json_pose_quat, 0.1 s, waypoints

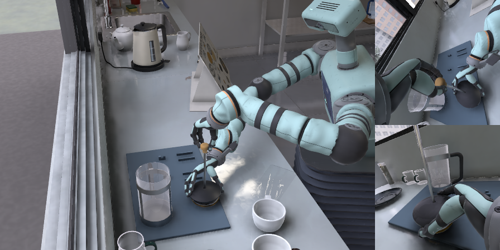R 536 345 40, -19 81 -55, 96 27 8, 81, tips 13 -14 101, 18 88 105, 4 90 105. L 535 344 213, -1 1 -100, -82 57 1, 19, tips 13 -24 104, 19 -55 105, 5 -56 105. Base. Camera 460 1330 889, 11 -85 -52, -99 -11 -2
{"right": {"position": [0.536, 0.345, 0.040], "rotation": [0.355, -0.516, -0.715, -0.311], "gripper": 0.081, "thumb": [0.013, -0.014, 0.101], "index": [0.018, 0.088, 0.105], "middle": [0.004, 0.090, 0.105]}, "left": {"position": [0.535, 0.344, 0.213], "rotation": [0.000, -0.463, 0.886, 0.006], "gripper": 0.019, "thumb": [0.013, -0.024, 0.104], "index": [0.019, -0.055, 0.105], "middle": [0.005, -0.056, 0.105]}, "base": [0.000, 0.000, 0.000]}

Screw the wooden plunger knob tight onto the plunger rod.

{"right": {"rotation": [0.356, -0.516, -0.715, -0.310], "gripper": 0.075, "thumb": [0.013, -0.010, 0.102], "index": [0.016, 0.084, 0.105], "middle": [0.006, 0.085, 0.106]}, "left": {"position": [0.536, 0.343, 0.214], "rotation": [-0.001, -0.154, 0.988, 0.001], "gripper": 0.005, "thumb": [0.014, -0.036, 0.100], "index": [0.019, -0.050, 0.103], "middle": [0.005, -0.050, 0.103]}}
